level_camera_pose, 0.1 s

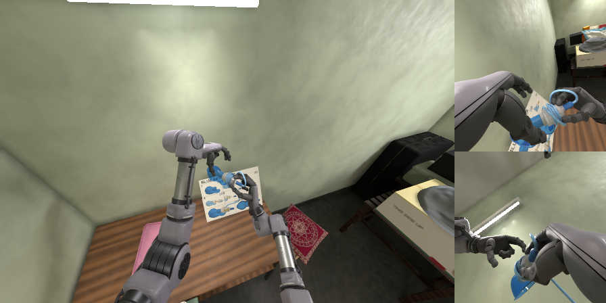R 33 517 417, -87 -31 37, 48 -64 60, 26, tips 14 25 125, 22 65 126, 5 69 127, -12 43 56, -28 40 51. L -27 449 450, 30 95 -6, -57 12 -81, 80, tips 15 1 124, 25 -94 125, 5 -94 125, -11 -40 66, -27 -37 59. Base. Head 6 40. Camera 1028, 0 64 77, 100 0 0
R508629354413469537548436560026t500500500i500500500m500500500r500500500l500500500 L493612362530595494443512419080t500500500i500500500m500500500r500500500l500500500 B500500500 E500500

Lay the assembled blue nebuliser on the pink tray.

R508629354413469537548436560011t503527492i499486495m500483494l500500501 L495617363526596496447511416070t500495500i499506500m500505500 E499500
